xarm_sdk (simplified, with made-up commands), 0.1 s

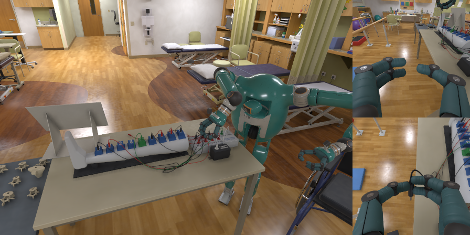R 712 -139 348, 54 -37 -75, -58 -82 -1, 2, tips 0 -11 129, 12 8 130, -12 9 130. L 524 310 253, 69 -67 -28, -70 -72 -1, 19, tips 0 19 130, 12 -17 130, -12 -17 130. Base. Camera 1488 156 912, -76 -44 -49, -51 86 2
right.set_servo_cartesian([711.7, -139.0, 347.5, -179.6, -41.0, -35.5])
right.set_gripper_position(13)
right.move_thumb(0.0, -10.6, 128.7)
right.move_index(11.5, 7.6, 129.9)
right.move_middle(-11.5, 9.0, 130.0)
left.set_servo_cartesian([524.1, 309.8, 253.1, -177.4, -73.8, -46.7])
left.set_gripper_position(126)
left.move_thumb(0.0, 18.7, 129.6)
left.move_index(11.5, -17.3, 130.5)
left.move_middle(-11.5, -17.0, 130.5)
base.move(0.0, 0.0, 0.0)

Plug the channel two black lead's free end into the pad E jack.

right.set_servo_cartesian([710.2, -140.1, 346.8, -179.9, -40.5, -34.0])
right.set_gripper_position(0)
right.move_thumb(0.0, 6.2, 116.4)
right.move_index(11.5, -6.4, 121.3)
right.move_middle(-11.5, -5.0, 121.6)
left.set_servo_cartesian([524.2, 309.9, 252.8, -177.5, -73.8, -46.6])
left.set_gripper_position(125)
left.move_thumb(0.0, 18.6, 129.7)
left.move_index(11.5, -17.7, 130.5)
left.move_middle(-11.5, -17.4, 130.6)
base.move(0.1, 0.0, 0.0)
